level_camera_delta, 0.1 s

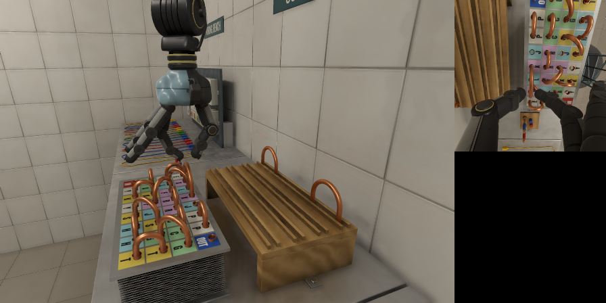R -94 186 554, -1 100 -1, -95 -2 -32, 16, tips 0 -21 176, 30 120 161, 0 19 178, -30 121 160. Camera 382, -1 32 95, 100 2 0

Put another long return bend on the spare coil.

R521484514500500501501t500500500i500503497m500500500r500504496
